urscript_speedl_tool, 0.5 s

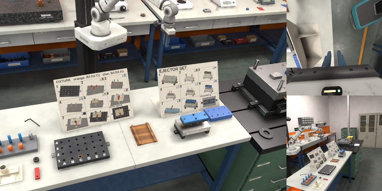R 212 826 1562, 0 100 0, -38 0 93, 20. Base. Camera 1150, 5 63 78, 100 -8 0

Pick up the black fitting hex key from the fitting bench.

speedl(in_tool([0.002, 0.000, -0.001, 0.00, 0.00, 0.00]), a=5)
rq_move(210)
set_base([0.104, 0.001, -0.067])
